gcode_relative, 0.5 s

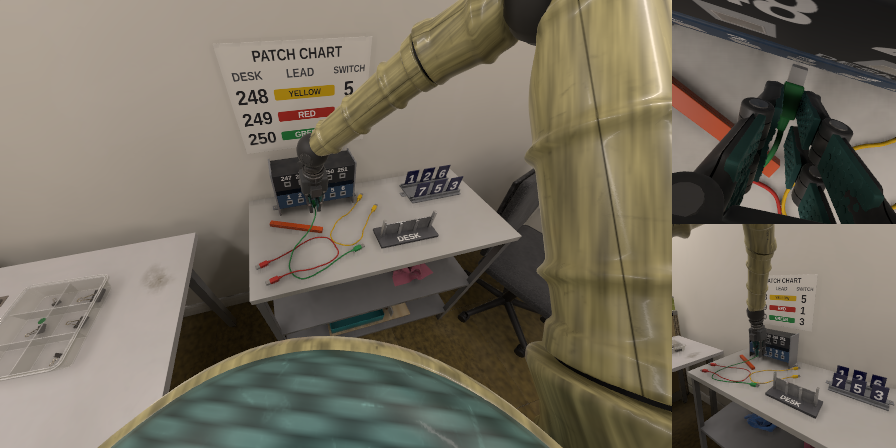R 710 140 74, 17 9 -98, 35 -94 -2, 13. Camera 129 7 609, 68 6 -73, 10 -100 0

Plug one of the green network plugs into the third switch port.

G91 G1 X7.9 Y3.1 Z0.1 A0.0 B0.0 C0.0 S0.0
